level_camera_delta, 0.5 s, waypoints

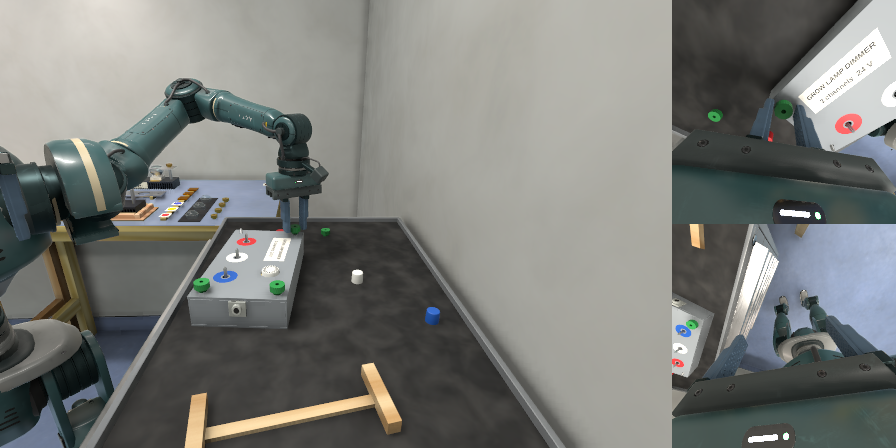R -386 156 313, 0 100 0, -71 0 -70, 110. L -83 292 725, 1 100 1, -86 1 -51, 29. Base. Camera 1457, 1 37 93, 100 -3 0

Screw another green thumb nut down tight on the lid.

R500500500 L500501500501570501483 B500500500
